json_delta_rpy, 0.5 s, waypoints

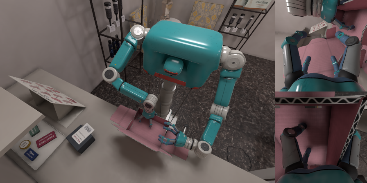R 347 -43 863, 4 1 -100, -68 74 -2, 95, tips 0 -55 123, 55 0 123, 0 54 123, -53 0 123. L 439 83 986, -2 -100 -7, -78 6 -62, 95, tips 0 54 123, 54 0 123, 0 -54 123, -52 0 124. Base. Camera 745 63 1696, -56 -27 -79, -44 90 1

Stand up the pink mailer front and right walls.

{"right": {"position": {"x": -0.4, "y": -2.4, "z": -14.5}, "rotation": {"roll": -0.6, "pitch": 2.8, "yaw": -0.2}, "grip": 0.73, "thumb": {"thumb_x": 0.0, "thumb_y": 3.9, "thumb_z": 0.0}, "index": {"index_x": 0.4, "index_y": 0.0, "index_z": 0.2}, "middle": {"middle_x": 0.0, "middle_y": -0.5, "middle_z": -0.1}, "ring": {"ring_x": -18.1, "ring_y": 0.0, "ring_z": -1.8}}, "left": {"position": {"x": -37.0, "y": 3.2, "z": -24.8}, "rotation": {"roll": -0.3, "pitch": -4.9, "yaw": -1.8}, "thumb": {"thumb_x": 0.0, "thumb_y": -0.3, "thumb_z": 0.0}, "index": {"index_x": 0.2, "index_y": 0.0, "index_z": 0.5}, "middle": {"middle_x": 0.0, "middle_y": 0.1, "middle_z": 0.1}, "ring": {"ring_x": -3.0, "ring_y": 0.0, "ring_z": -0.7}}}
